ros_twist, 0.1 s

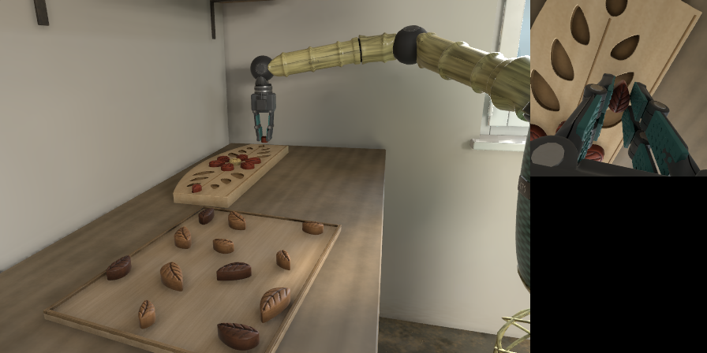R 839 -605 91, -1 2 -100, -100 -8 0, 21. Base. Camera 465 766 362, 25 -92 -29, -97 -26 -2

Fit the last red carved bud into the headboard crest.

twist: {linear: {x: 0.090, y: -0.222, z: -0.021}, angular: {x: 0.01, y: 0.01, z: -0.24}}
gripper: {position: 0.011}
cmd_vel: {linear: {x: 0.000, y: 0.000}, angular: {z: 0.00}}
